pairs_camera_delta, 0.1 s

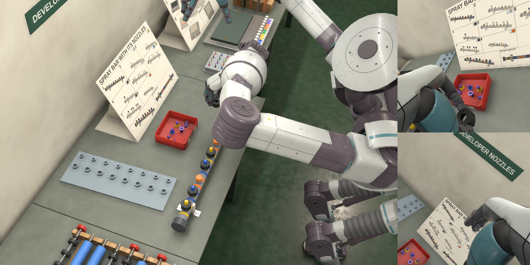R 28 -387 1580, -4 68 73, -99 -10 4, 119, tips 21 -14 152, 30 130 154, 6 130 155. L 69 -121 1821, -5 66 75, 94 -22 26, 14, tips 21 -34 153, 23 -82 155, 9 -55 79. Base. Camera 1398, 4 -68 -73

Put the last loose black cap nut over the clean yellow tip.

R: position x=+0 y=+0 z=+0 thumb thumb_x=+0 thumb_y=+0 thumb_z=+0 index index_x=+0 index_y=+0 index_z=+0 | L: position x=+16 y=+39 z=-33 rotation rx=+0.1 ry=-6.1 rz=-7.3 grip=-14 thumb thumb_x=+2 thumb_y=-14 thumb_z=-4 index index_x=+2 index_y=+14 index_z=-3 middle middle_x=+0 middle_y=+0 middle_z=+0
